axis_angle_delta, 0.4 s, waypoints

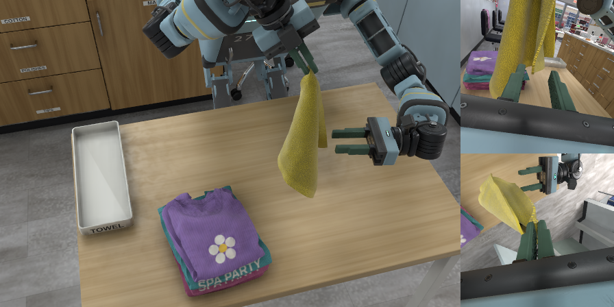R 619 -78 1213, 25 50 -83, -1 85 52, 4. L 632 19 993, -20 -98 1, -98 20 0, 36. Base. Camera 1327 -414 1828, -64 16 -75, 24 97 1

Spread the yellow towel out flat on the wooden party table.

right position: 0.0 0.0 0.0; rotation: 0.68 0.28 -0.67 0.1; gripper: 0.1
left position: 0.0 -0.4 0.0; rotation: 0.26 -0.01 0.97 0.2
base: 0.0 0.0 0.0
